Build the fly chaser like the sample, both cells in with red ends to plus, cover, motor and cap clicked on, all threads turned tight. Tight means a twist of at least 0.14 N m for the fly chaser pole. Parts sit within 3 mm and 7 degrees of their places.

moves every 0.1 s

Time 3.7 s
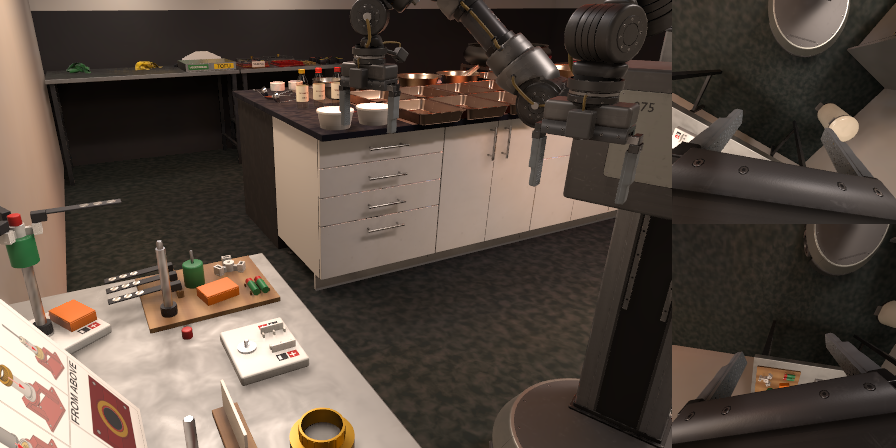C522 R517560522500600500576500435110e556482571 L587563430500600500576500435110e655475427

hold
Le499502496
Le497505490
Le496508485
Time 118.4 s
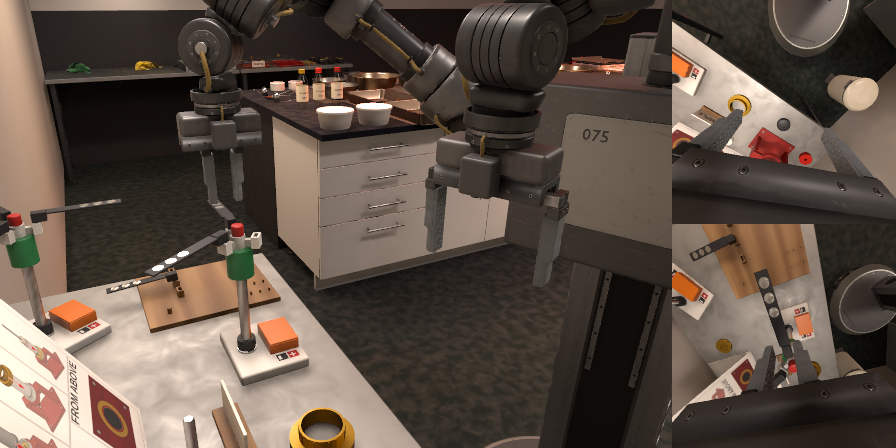C522 R457567436501600498594500533026e491489488 L539563373500600500576500435110e603480362

R471491552497526499500e510497533
R469499555496531499500e507503534
R467507556496536500500e502511536
R466516552496538501500e500515534
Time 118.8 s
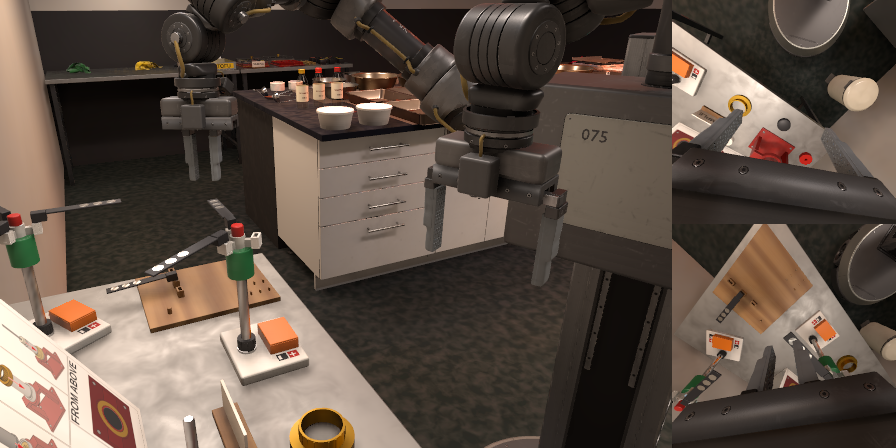C522 R446566457500600493600500494026e494490503 L539563374500600500576500435110e603481362

R466526547495538501500e495523532
R467537540495539502500
R469547532496539503500
R472555523497537503500
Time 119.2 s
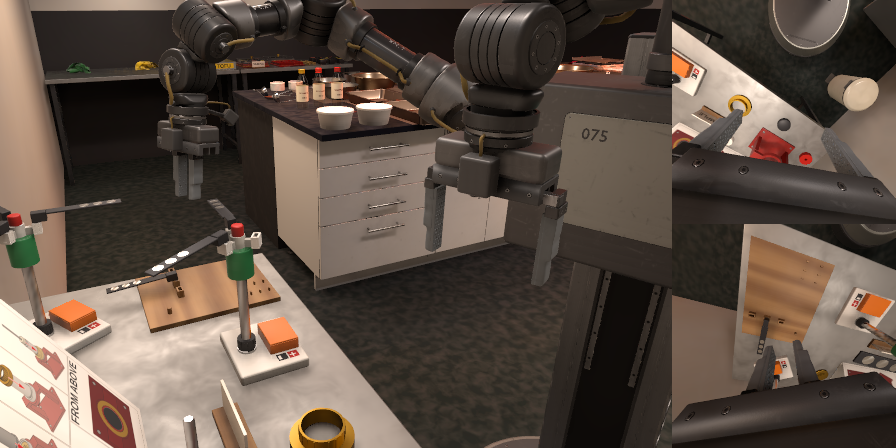C522 R431583475491599487577499437026e491502515 L539563374500600500576500435110e603480362

R476560515498534504500
R480560506498529504500
R483560501498524504500
R487550498499516503500
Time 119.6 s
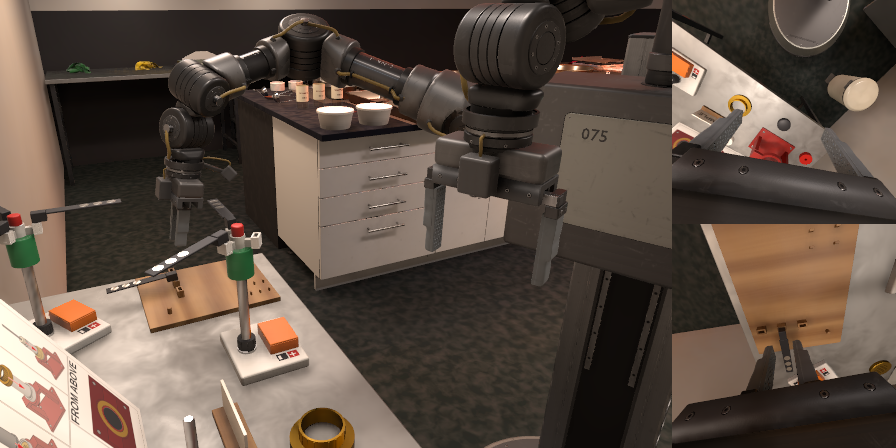C522 R423608478483598490548500412026e484519518 L539563374500600500576500435110e603480362

R492537497500508502500
R496520497
R499509498
R500503499499500500500
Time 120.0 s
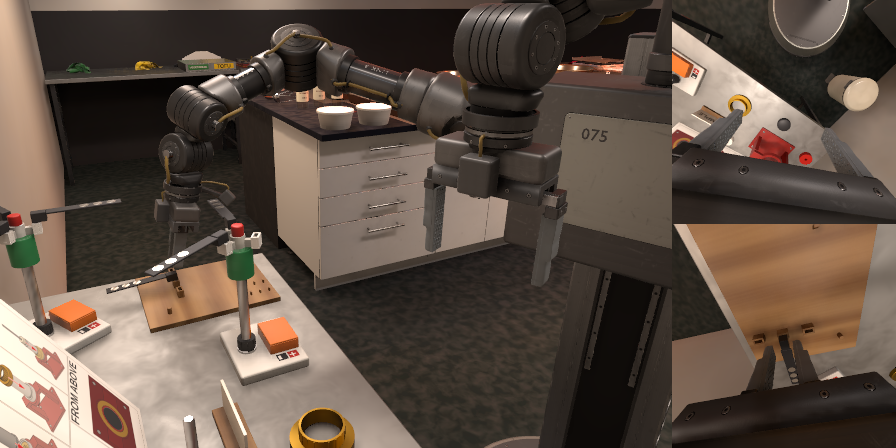C522 R421616477481598491545500411026e482523516 L539563374500600500576500435110e603480362

hold
hold
hold
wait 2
R498509498
